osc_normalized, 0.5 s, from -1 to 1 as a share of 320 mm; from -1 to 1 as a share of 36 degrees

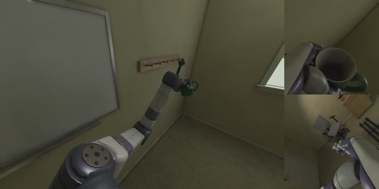R 344 -489 688, 95 -26 -17, -29 -92 -25, 96, tips 15 -12 123, 21 106 124, 4 106 125, -13 107 122, -28 104 102. L 685 361 365, 82 -37 -43, -32 -93 20, 69, tips 15 -6 124, 21 -89 126, 3 -91 126, -12 -89 122, -28 -86 109. Base. Head 53 27. Camera 106 74 602, 54 71 -45, 80 -61 0

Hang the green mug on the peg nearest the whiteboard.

[0.000, 0.000, 0.000, 0.000, 0.000, 0.000, -1.00, 0.000, 0.000, 0.000, 0.000, 0.000, 0.000, 0.000, 0.000, 0.000, 0.000, 0.000, 0.000, 0.000, 0.000, 0.000, -0.092, 0.257, 0.066, -0.134, -0.221, 0.468, -0.13, 0.000, 0.000, 0.000, 0.000, 0.000, 0.000, 0.003, -0.001, 0.001, 0.000, 0.000, 0.000, 0.000, 0.000, 0.000, 0.000, 0.000, 0.000, 0.000, 0.000]
